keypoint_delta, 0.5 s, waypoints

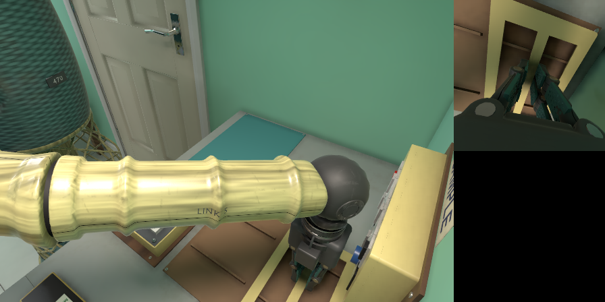R 133 509 252, 0 100 0, 80 0 -60, 16. Camera 1321, -2 64 77, 100 4 0

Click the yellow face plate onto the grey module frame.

R495450504512500490487500509
